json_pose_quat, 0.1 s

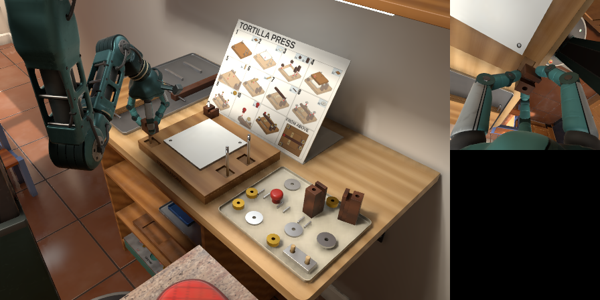R 325 170 99, -2 -1 -100, -99 -10 2, 35, tips 0 -16 150, 26 15 153, -26 15 153. Base. Camera -37 -720 723, 45 65 -61, 82 -57 -1
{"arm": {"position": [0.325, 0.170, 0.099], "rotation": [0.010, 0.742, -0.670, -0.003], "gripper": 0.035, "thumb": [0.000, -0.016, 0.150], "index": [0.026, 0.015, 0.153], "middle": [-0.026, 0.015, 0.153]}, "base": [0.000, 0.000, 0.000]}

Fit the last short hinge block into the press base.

{"arm": {"position": [0.325, 0.170, 0.098], "rotation": [0.009, 0.742, -0.671, -0.003], "gripper": 0.019, "thumb": [0.000, -0.012, 0.148], "index": [0.000, 0.005, 0.141], "middle": [0.000, 0.005, 0.141]}}
